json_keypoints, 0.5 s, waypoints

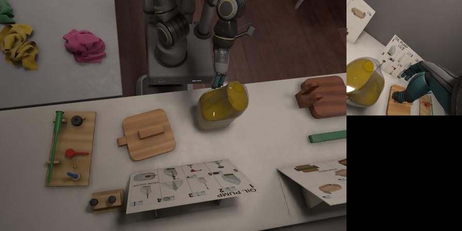R 306 129 348, 0 1 -100, 98 -19 0, 42, tips 13 13 104, 18 67 105, 3 68 105. Base. Camera 685 -77 1020, -35 8 -93, 6 100 6
{"arm": {"points": [306.6, 128.2, 467.6, 275.8, 135.1, 347.7, 336.8, 123.2, 347.4], "thumb": [12.9, 12.7, 104.5], "index": [17.7, 66.7, 105.5], "middle": [3.5, 68.2, 105.2]}, "base": [0.0, 0.0, 0.000]}

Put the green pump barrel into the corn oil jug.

{"arm": {"points": [359.7, -91.6, 436.0, 333.9, -73.6, 316.1, 384.7, -109.7, 315.9], "thumb": [12.3, 11.5, 103.9], "index": [17.7, 66.9, 105.2], "middle": [3.5, 67.1, 104.8]}, "base": [0.1, 0.0, 0.000]}
